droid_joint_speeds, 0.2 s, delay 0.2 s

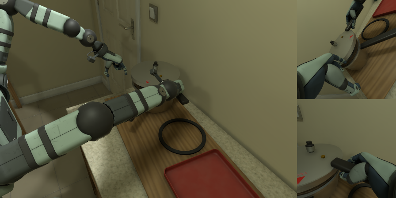R joints 111 6 40 51 -2 -22 8, 717 29 188, -1 72 -70, 100 6 4, 7, tips 13 29 103, 17 56 105, 4 41 103, -10 47 103. L joints 157 23 16 109 19 -13 -25, 545 212 203, 1 0 -100, -98 21 -1, 47, tips 13 0 102, 13 -82 105, 5 -37 63, -8 -33 56. Torso joints 690. Base. Camera 324 -600 712, 33 71 -62, 90 -43 0

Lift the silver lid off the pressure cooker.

[0.51, 0.52, -0.15, 0.95, 0.12, 0.41, 0.03, 1.00, 0.000, 0.000, 0.000, 0.000, 0.000, 0.000, 0.000, 0.000, 0.000, 0.000, 0.000, 0.000, 0.00, 0.00, 0.00, 0.00, 0.00, 0.00, 0.00, 0.71, 0.006, -0.032, 0.004, 0.005, 0.032, -0.012, 0.000, 0.000, 0.000, 0.000, 0.000, 0.000, 0.000, 0.000, 0.000, 0.00]
